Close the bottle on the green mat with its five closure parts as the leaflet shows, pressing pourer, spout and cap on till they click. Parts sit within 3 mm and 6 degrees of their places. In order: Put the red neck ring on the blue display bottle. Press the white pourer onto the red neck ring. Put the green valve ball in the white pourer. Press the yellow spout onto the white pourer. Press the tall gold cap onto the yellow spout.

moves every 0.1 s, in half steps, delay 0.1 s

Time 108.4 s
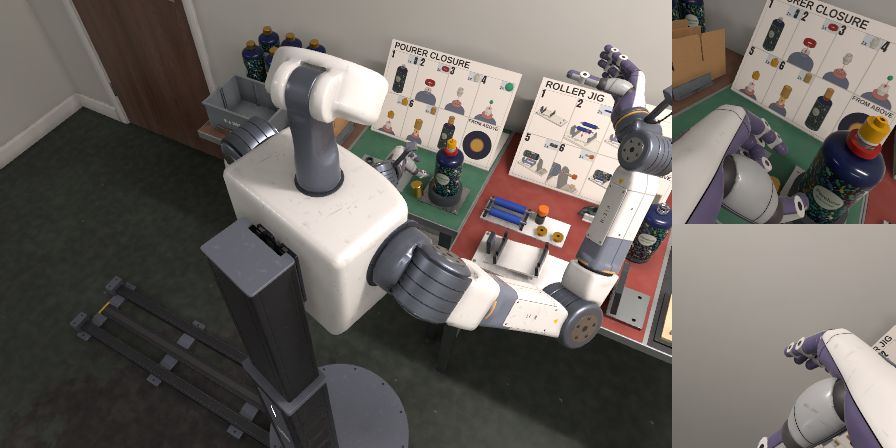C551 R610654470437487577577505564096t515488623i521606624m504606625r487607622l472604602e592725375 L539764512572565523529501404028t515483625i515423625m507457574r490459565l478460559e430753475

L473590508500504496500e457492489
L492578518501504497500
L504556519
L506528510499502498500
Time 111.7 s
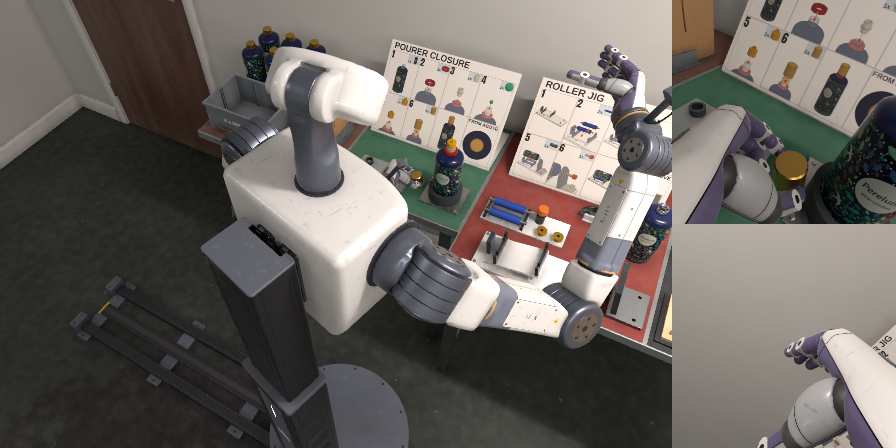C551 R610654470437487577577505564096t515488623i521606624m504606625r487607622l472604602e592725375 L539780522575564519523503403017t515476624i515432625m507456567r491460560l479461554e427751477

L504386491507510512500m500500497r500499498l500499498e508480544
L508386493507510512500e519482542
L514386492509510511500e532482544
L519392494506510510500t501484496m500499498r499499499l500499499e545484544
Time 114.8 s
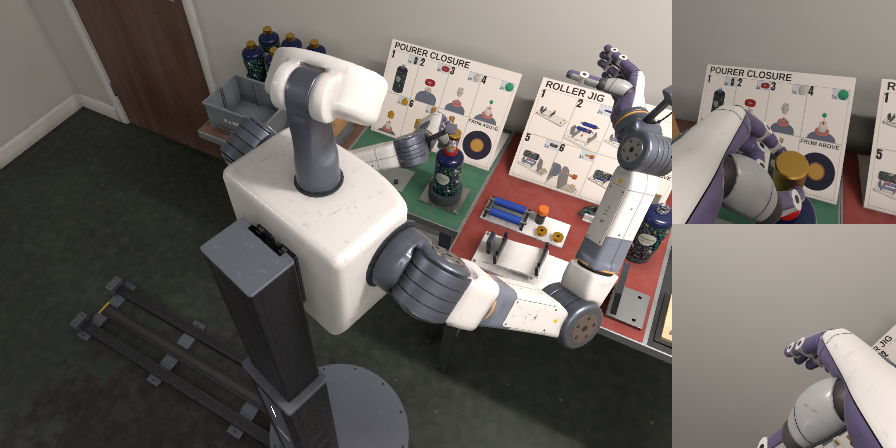C551 R610654470437487577577505564096t515488623i521606624m504606625r487607622l472604602e592725375 L561741519565571526507528404018t514476624i516432625m507455563r490457556l478459551e454744493

L499510507478500498500
L499508503486500499500
hold
hold
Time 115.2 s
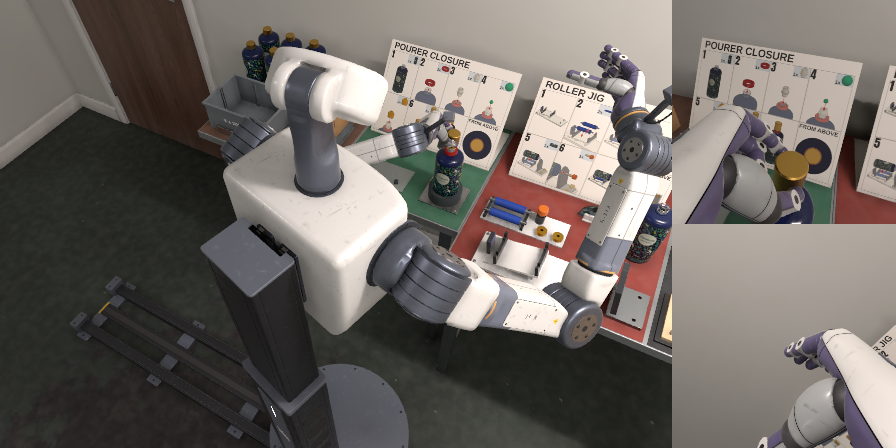C551 R610654470437487577577505564096t515488623i521606624m504606625r487607622l472604602e592725375 L561742520566574516508514401018t514476624i516432625m507455563r490457556l478459551e454744494

hold
L500510500t503483496i502516496
L500518500
L500524500
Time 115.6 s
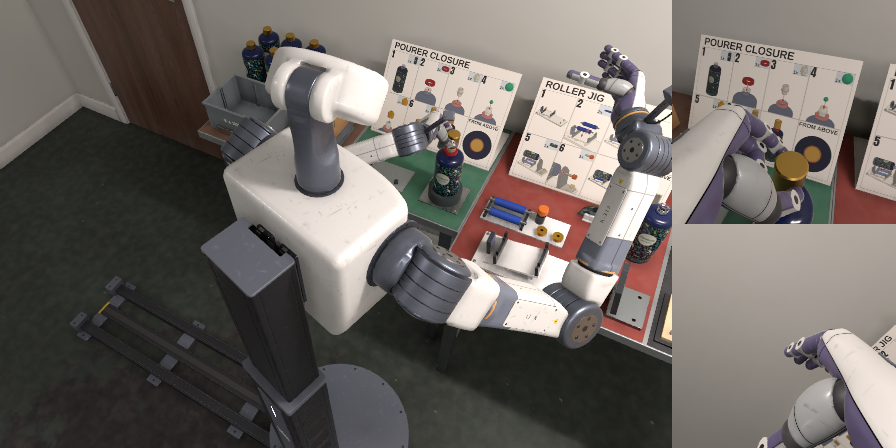C551 R610654470437487577577505564096t515488623i521606624m504606625r487607622l472604602e592725375 L561743520566574515508514401018t514476624i516432625m507455563r490457556l478459551e454744493

L500520500t502487497i501512497
L500514500t500496499i500504499
Lt500501500i500499500
Lt499503500i500497500
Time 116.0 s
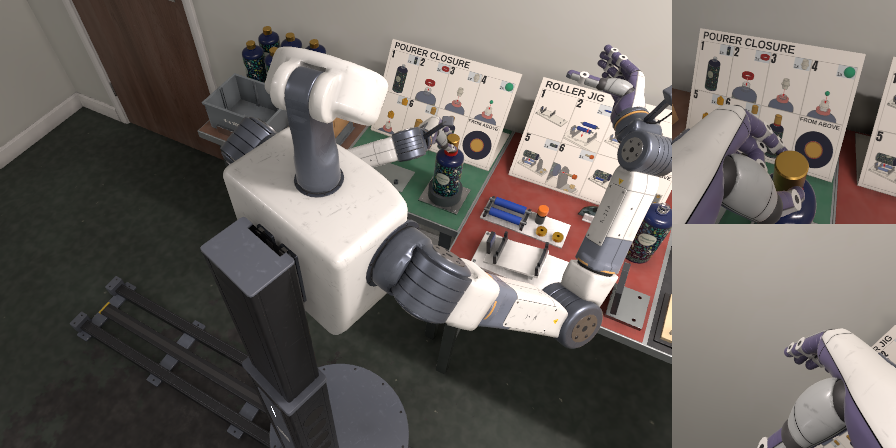C551 R610654470437487577577505564096t515488623i521606624m504606625r487607622l472604602e592725375 L561747520566573515508514401018t515476624i516431625m507455563r490457556l478459551e453745492

Lt499504500i500497500
L501502502
Lt500502500i500498500m500501502r500501502l500501501
Lt501501500m500501506r500503503l500501503
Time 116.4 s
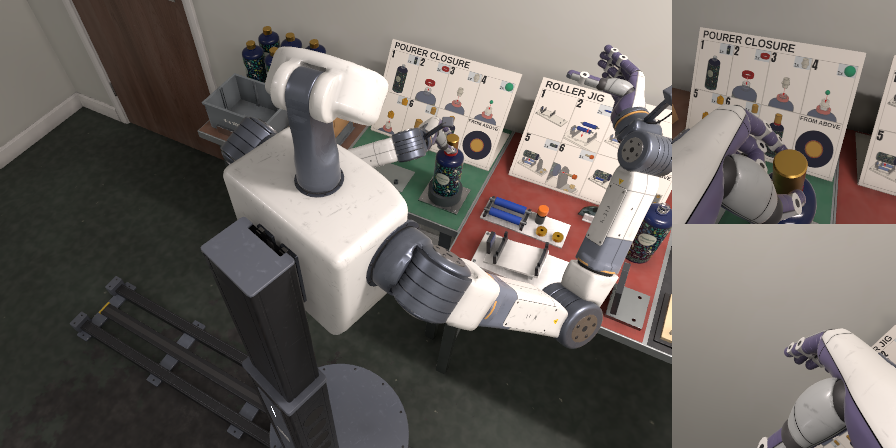C551 R610654470437487577577505564096t515488623i521606624m504606625r487607622l472604602e592725375 L561747520566574515508514401024t514480624i516428625m507455563r490457556l478459551e453745492

L500498500m500502507r500502506l501502506
L499490498m500501507r500500505
L498482497i499499500m499500505r500500503
L498476497m499500504r500500502l500500502
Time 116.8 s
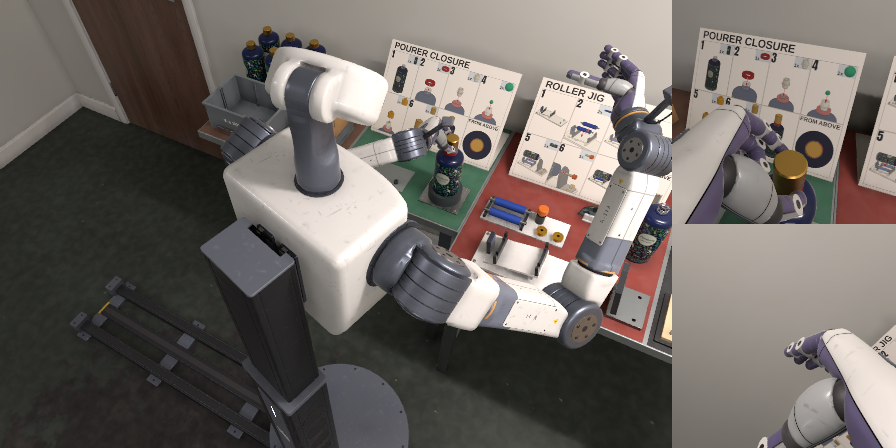C551 R610654470437487577577505564096t515488623i521606624m504606625r487607622l472604602e592725375 L561747520566574515508514401024t515480624i516426625m507457570r490459562l479461556e453745492

L499476498r500500502l500500502
L500474500r500500502
L500476500r500500502l500500502
Le505492509
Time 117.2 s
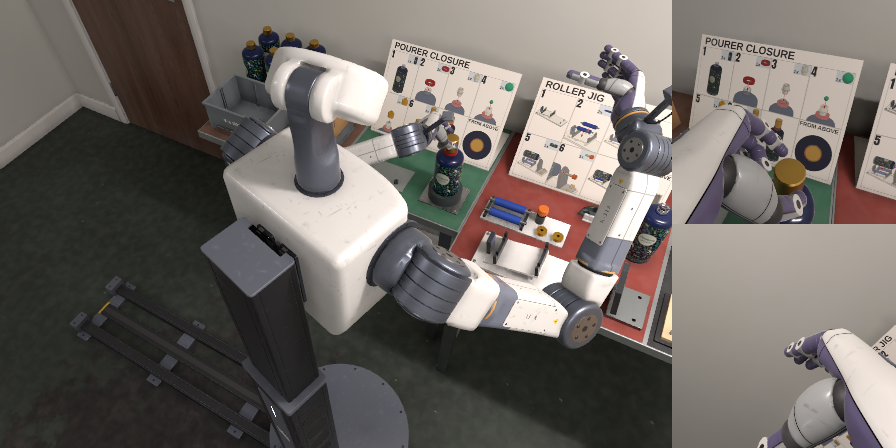C551 R610654470437487577577505564096t515488623i521606624m504606625r487607622l472604602e592725375 L560742520566574515508514401024t515480624i515425625m506457574r490459564l478461558e454744493

L500496500r500501501
Lr500501501
Lt500495500i500506500
Lt500489500i500512500
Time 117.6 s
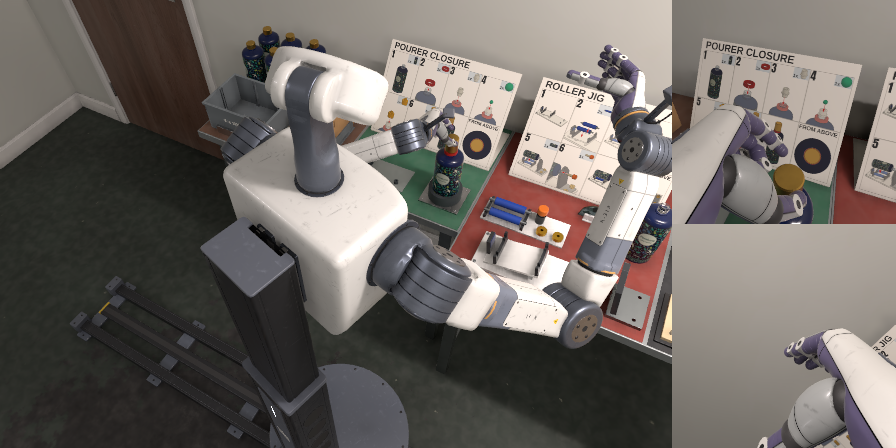C551 R610654470437487577577505564096t515488623i521606624m504606625r487607622l472604602e592725374 L560740520566574515508514401024t515481624i515425625m506457574r490460566l478461559e455743494

Lt500489500i500512500
Lt500499500i500503499
Lt501494499i501508498m500500499r500500499l501500499
Lt501487497i502513496m500500497r500500497l501500497
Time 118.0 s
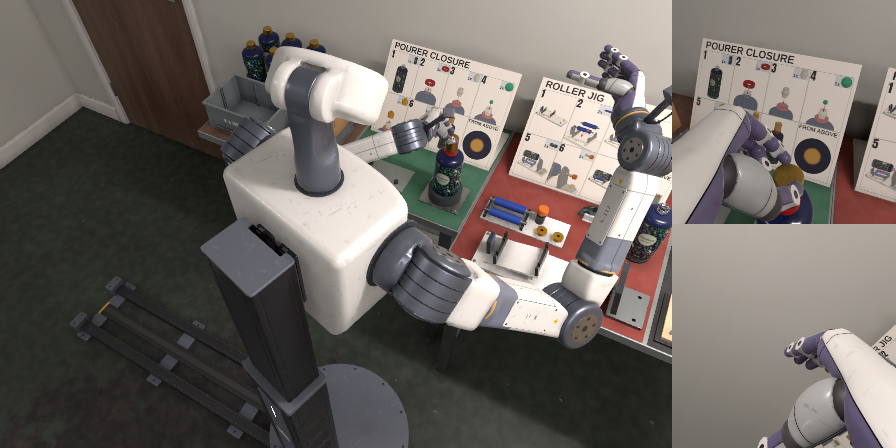C551 R610654470437487577577505564096t515488623i521606624m504606625r487607622l472604602e592725375 L560740520566574515508514401009t515471624i515436625m506457574r490460566l478461559e455743494

Lt502483495i503516495
Li502511496m500500497r500500497l501500497
Li501504498m500500497r500500497l501500498
Lt500502501i499496502m500500497r500500497l501499498
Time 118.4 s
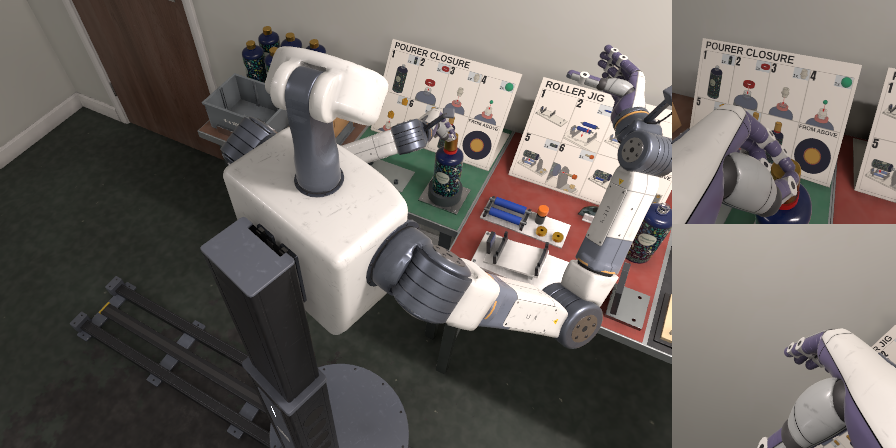C551 R610654470437487577577505564096t515488623i521606624m504606625r487607622l472604602e592725375 L560740520566574515508514401000t516460621i518449621m506457571r490460563l479461556e455743494

Lt499509503i498489504m500500505r500500504l500500504
L500508500t499505502i498493503m500500504r500499504l500500503
L500518500t499506502i499494502m500500502r500500502l500500502
L500528500i499498501m500499502r500500502l500500502
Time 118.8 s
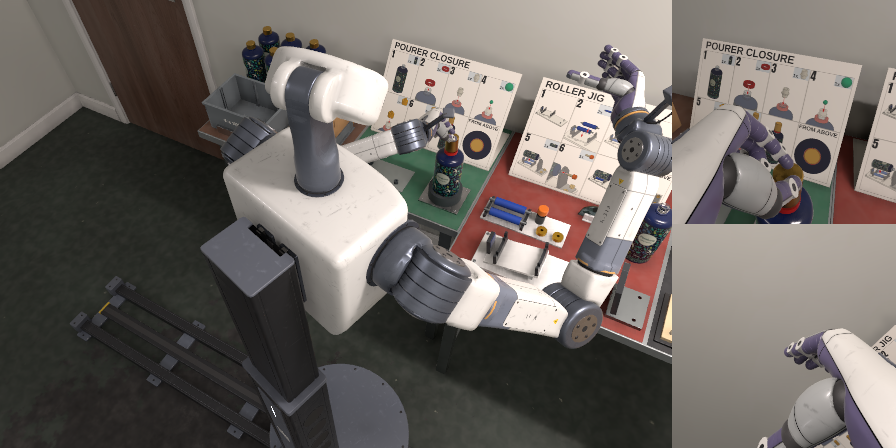C551 R610654470437487577577505564096t515488623i521606624m504606625r487607622l472604602e592725375 L560740520566573515508514401003t516467624i516441625m506457573r490460564l479461558e455743494

L501532502t497503502
L502532503i499497501
Lt496503501
Lt495503501
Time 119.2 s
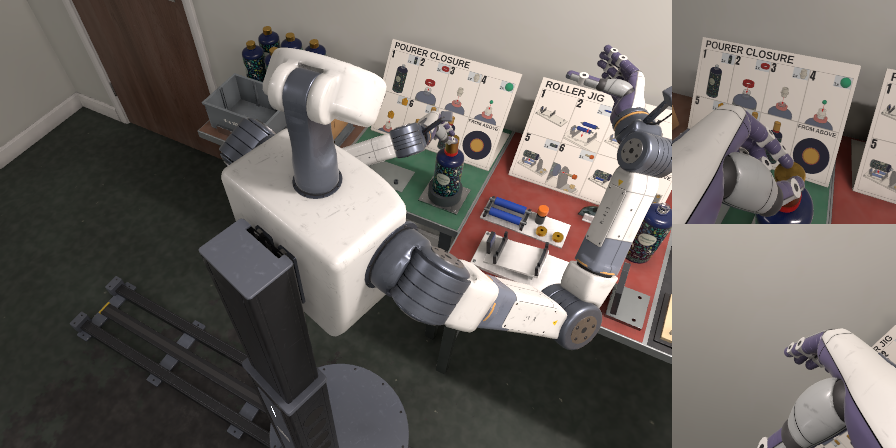C551 R609654469437487577577505564096t515488623i521606624m504606625r487607622l472604602e592725374 L560741519568572516508515401003t518467625i516441625m506456574r491460566l479461560e453744493

L504530507t494504500i498496500
Lt493504500
L503530505i498495501
Lt492504500i497495501
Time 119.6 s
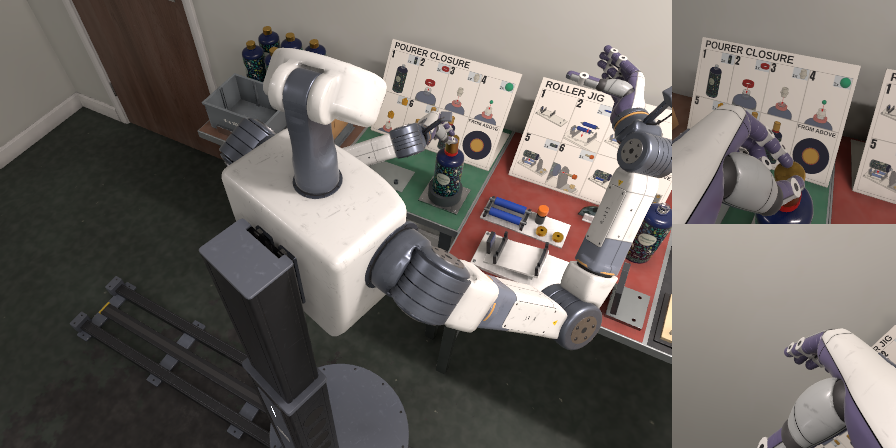C551 R610654469437487577577505564096t515488623i521606624m504606625r487607622l472604602e592725374 L560741519568572516508515401004t518467624i516440624m506456575r491460566l479461560e453744493

Lt495500500i498497501
L503524505t498492498i500504499m500501498r500499498l500500498
L503516505t499486496i502511497m500500497r500500497
L504506507t499488496i501509497m500500498
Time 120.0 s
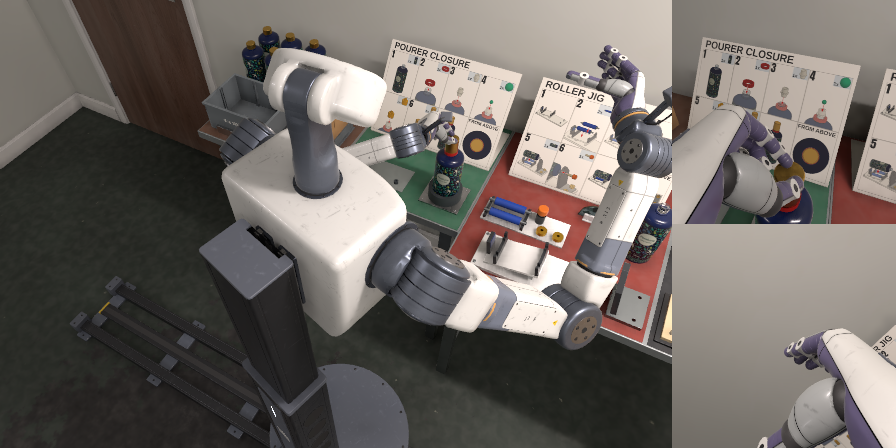C551 R610654469437487577577505564096t515488623i521606624m504606625r487607622l472604602e592725374 L560741519567572516508515401003t517466624i516440625m506456574r491460565l479461559e453744493

L504494507t498497499i500501499r499500500
L485482502t498513501i499486502m500500502r499500502l500500501
L454470491t498530502i498470503r500500502l500500502e468494513
L424464478t499529501e445494512
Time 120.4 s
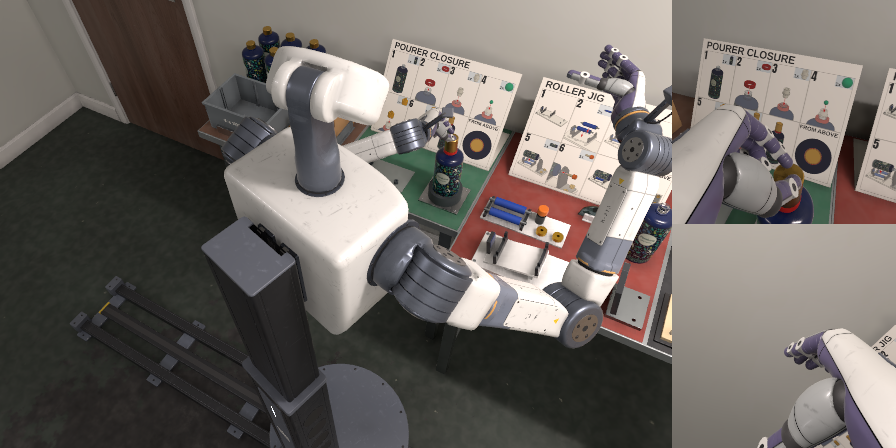C551 R611654470437487577577506564096t515488623i521606624m504606625r487607622l472604602e592725375 L559739520566574515508514401008t516469624i516436625m506456573r490460565l479461559e454744493

L408462471t499517500e434496509
L414466468e437498503
L426474470e446496502
L451482477t500499500
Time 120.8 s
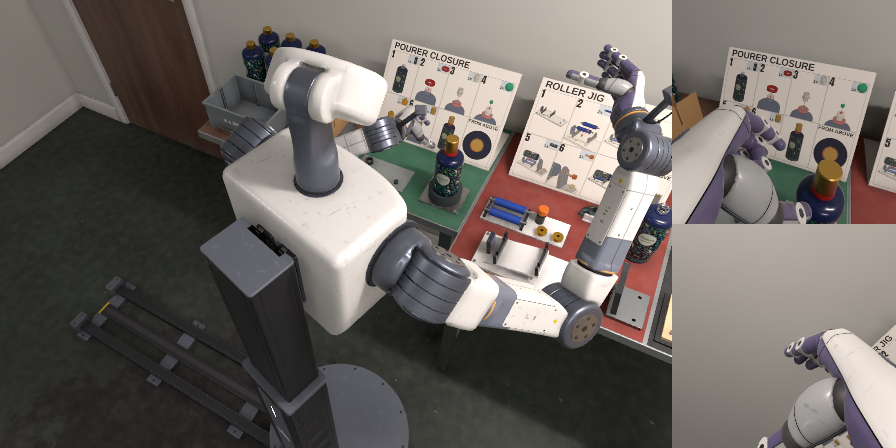C551 R610654470437487577577505564096t515488623i521606624m504606625r487607622l472604602e592725375 L542732514566573515508514401041t515492624i515416626m506456574r490460566l479461560e443743495

L475492489
L493498495
hold
hold
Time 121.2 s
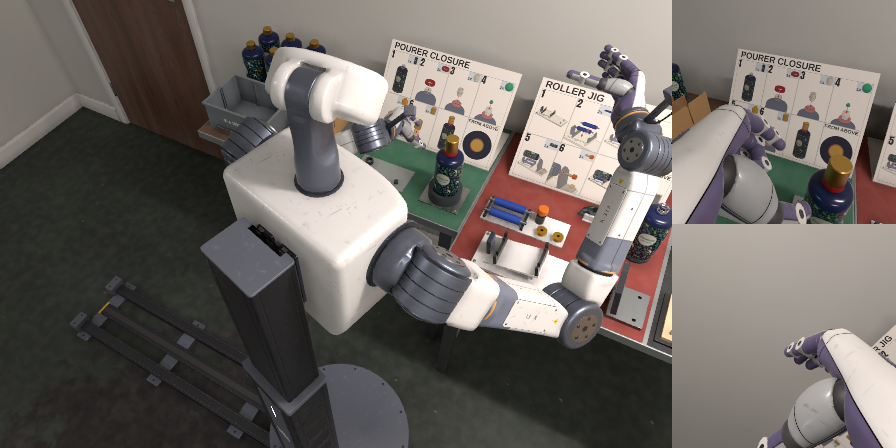C551 R610654470437487577577505564096t515488623i521606624m504606625r487607622l472604602e592725375 L537730512566573515508514401040t515491624i515416626m506456574r490460566l479461560e438743495

hold
L500500500
hold
hold
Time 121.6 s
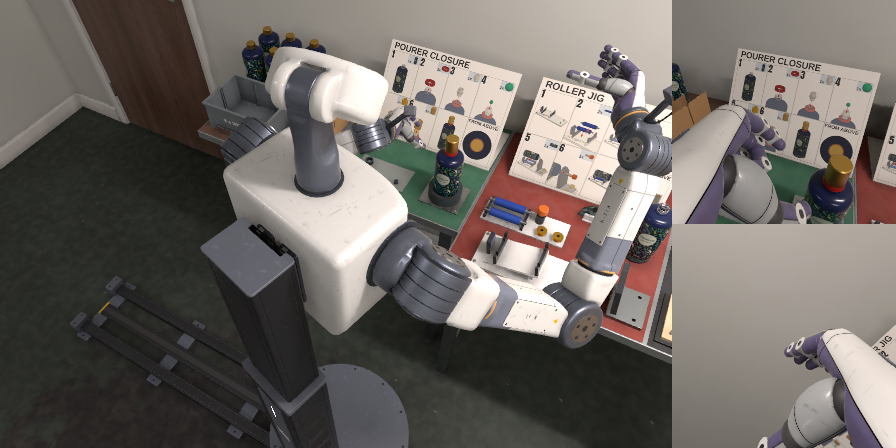C551 R610654470437487577577505564096t515488623i521606624m504606625r487607622l472604602e592725375 L537731512566574515508514401040t515491624i515416626m506456574r490460566l479461560e438743495

hold
hold
hold
hold
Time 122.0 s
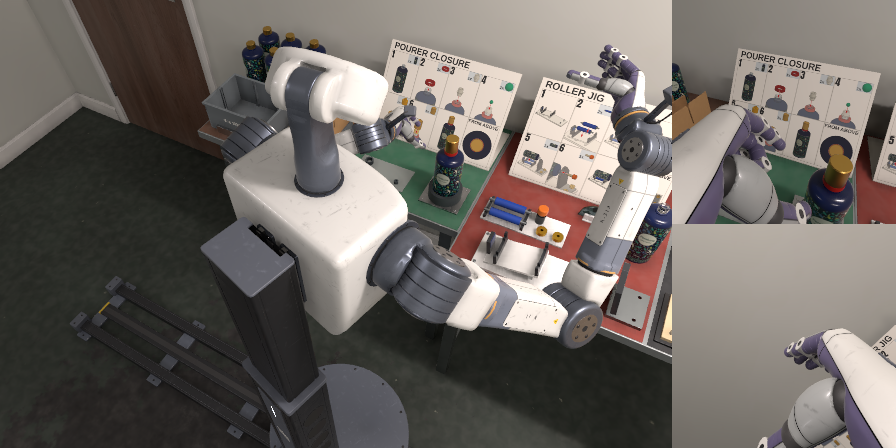C551 R610654470437487577577505564096t515488623i521606624m504606625r487607622l472604602e592725375 L537731512566574515508514401040t515491624i515416626m506456574r490460566l479461560e438743495

done
